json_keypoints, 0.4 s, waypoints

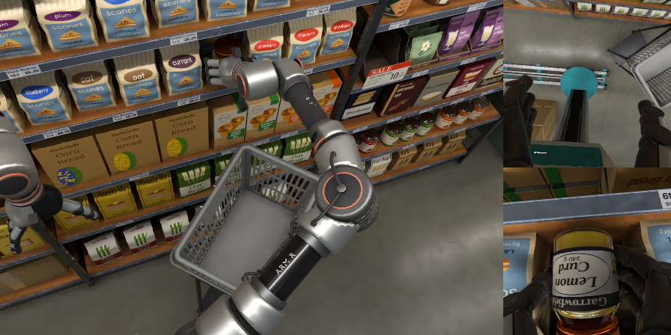R 728 -536 1217, 81 0 -59, 0 100 0, 65, tips 0 -44 145, 23 38 146, 0 38 146, -23 34 146. L 406 -60 1231, 0 0 -100, 0 -100 0, 126, tips 0 76 145, 23 -74 147, 0 -74 147, -23 -74 147. Camera -25 -248 2050, 45 -25 -86, -36 -93 7
{"right": {"points": [631.0, -536.6, 1287.5, 728.4, -578.6, 1217.0, 728.2, -493.8, 1217.3], "thumb": [0.0, -44.4, 144.9], "index": [23.0, 38.3, 146.5], "middle": [0.0, 38.2, 146.5], "ring": [-23.0, 34.1, 146.3]}, "left": {"points": [406.4, -60.2, 1350.8, 406.5, -133.3, 1230.9, 406.3, 12.8, 1230.8], "thumb": [0.0, 75.7, 144.9], "index": [23.0, -74.1, 146.5], "middle": [0.0, -74.1, 146.5], "ring": [-23.0, -74.1, 146.5]}}

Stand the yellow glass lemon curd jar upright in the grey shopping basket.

{"right": {"points": [474.1, -540.9, 1281.8, 574.8, -564.7, 1211.7, 567.1, -495.3, 1211.8], "thumb": [0.0, -15.5, 139.1], "index": [23.0, 20.2, 143.6], "middle": [0.0, 20.1, 143.6], "ring": [-23.0, 18.2, 143.5]}, "left": {"points": [405.5, -58.9, 1351.1, 405.7, -132.1, 1231.2, 405.4, 14.0, 1231.0]}}
